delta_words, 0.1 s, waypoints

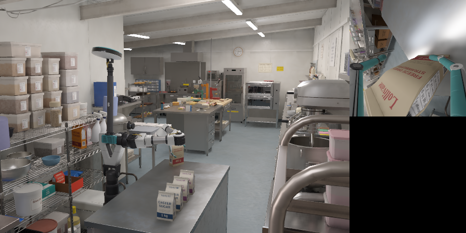R 30 841 3115, 55 68 49, -83 53 18, 140, tips 0 -77 200, 66 39 200, -66 38 200. Base. Camera 1199, 0 16 99, 100 0 0

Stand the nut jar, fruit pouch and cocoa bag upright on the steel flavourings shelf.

R left 4 ccw 1 tipright 5 close 1t500500500i500500500m500500500 B500500500
